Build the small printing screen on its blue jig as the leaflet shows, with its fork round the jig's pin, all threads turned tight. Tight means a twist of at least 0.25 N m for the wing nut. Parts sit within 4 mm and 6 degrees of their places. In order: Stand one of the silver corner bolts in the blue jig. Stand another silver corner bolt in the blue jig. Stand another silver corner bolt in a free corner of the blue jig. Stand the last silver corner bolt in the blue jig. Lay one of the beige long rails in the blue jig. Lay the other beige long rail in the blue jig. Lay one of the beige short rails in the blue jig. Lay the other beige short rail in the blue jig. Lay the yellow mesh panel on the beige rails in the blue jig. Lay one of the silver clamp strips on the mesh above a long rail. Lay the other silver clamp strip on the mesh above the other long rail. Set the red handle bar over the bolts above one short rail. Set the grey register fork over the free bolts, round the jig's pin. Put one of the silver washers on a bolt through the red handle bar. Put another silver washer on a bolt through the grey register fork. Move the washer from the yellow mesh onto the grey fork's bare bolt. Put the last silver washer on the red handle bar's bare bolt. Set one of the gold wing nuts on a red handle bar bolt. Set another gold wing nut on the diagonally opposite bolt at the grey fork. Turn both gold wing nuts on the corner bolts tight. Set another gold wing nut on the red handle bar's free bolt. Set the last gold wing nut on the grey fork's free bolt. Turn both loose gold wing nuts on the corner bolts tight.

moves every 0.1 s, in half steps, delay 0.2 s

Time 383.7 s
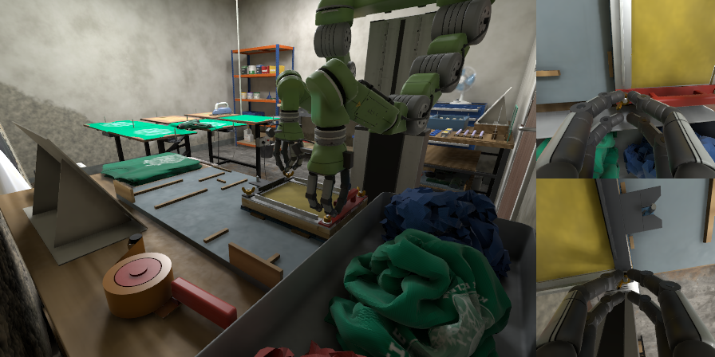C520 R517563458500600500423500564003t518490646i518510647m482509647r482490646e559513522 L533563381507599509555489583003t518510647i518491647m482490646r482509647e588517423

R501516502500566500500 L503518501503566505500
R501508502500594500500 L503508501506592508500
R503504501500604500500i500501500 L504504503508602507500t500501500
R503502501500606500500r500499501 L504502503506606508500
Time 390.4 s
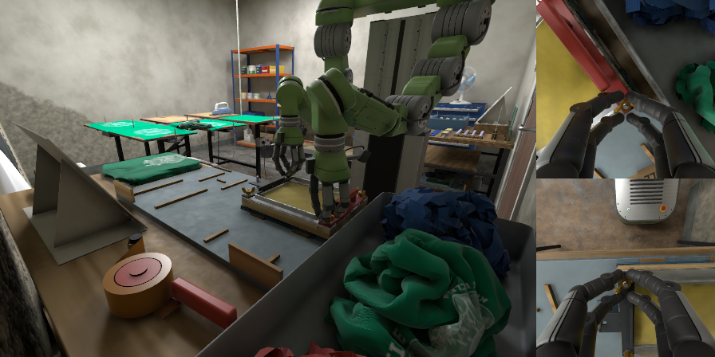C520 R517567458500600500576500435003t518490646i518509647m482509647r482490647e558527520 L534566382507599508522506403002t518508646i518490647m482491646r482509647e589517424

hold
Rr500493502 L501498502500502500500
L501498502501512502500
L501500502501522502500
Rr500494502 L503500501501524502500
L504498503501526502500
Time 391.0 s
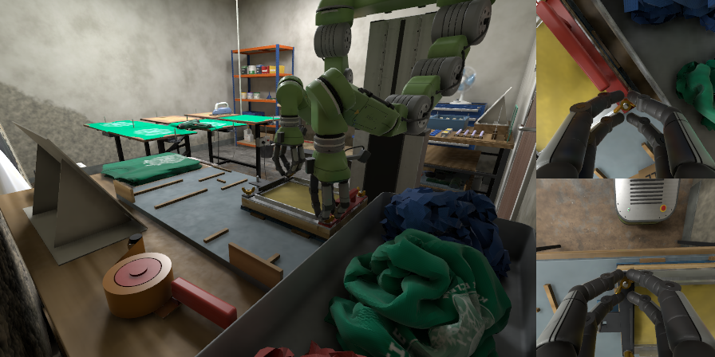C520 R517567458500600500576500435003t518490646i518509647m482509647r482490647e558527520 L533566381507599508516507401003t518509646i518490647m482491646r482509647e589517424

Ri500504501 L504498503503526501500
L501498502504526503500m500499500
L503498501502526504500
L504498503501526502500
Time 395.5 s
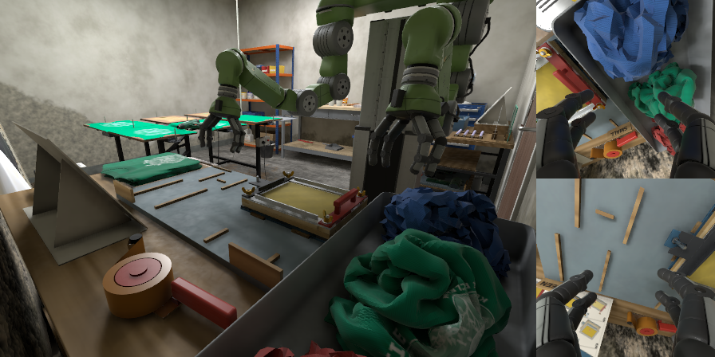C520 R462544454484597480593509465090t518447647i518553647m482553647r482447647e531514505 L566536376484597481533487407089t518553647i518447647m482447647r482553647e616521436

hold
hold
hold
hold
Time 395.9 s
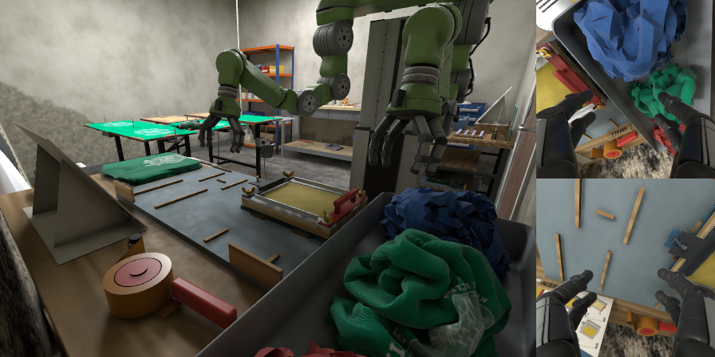C520 R462544454483597480593509465090t518447647i518553647m482553647r482447647e531514505 L566536376484597481533487407090t518553647i518447647m482447647r482553647e616521436

hold
hold
hold
hold
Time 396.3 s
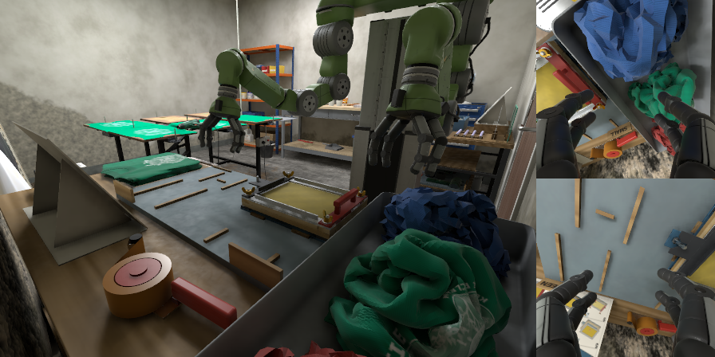C520 R462544454483597480593509465090t518447647i518553647m482553647r482447647e531514505 L566536376484597481533487407090t518553647i518447647m482447647r482553647e616521436

done
